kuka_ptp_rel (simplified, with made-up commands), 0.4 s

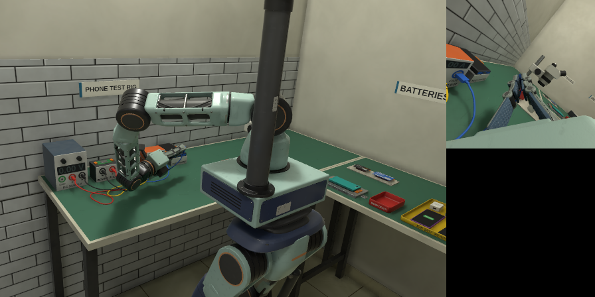R joints -50 90 -31 85 -55 73 104, 543 -65 130, 32 -94 11, -58 -10 81, 6. Torso joints 397. Base. Camera -620 714 657, 71 -61 -34, -63 -77 8

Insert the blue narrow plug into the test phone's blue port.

PTP_REL {A1 -2.55, A2 1.34, A3 -2.83, A4 9.23, A5 -12.11, A6 -11.18, A7 0.88}
GRIP(0.0)
